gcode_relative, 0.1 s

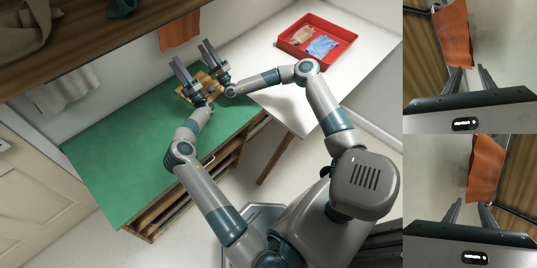R 875 -251 219, 82 0 57, -57 0 82, 51. L 875 -75 219, 82 0 57, 57 0 -82, 48. Base. Camera 202 372 903, 39 -35 -85, -67 -74 0

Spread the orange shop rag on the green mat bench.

T1 G91 G1 X1.9 Y-0.5 Z1.6
T2 G91 G1 X1.9 Y1.0 Z1.6
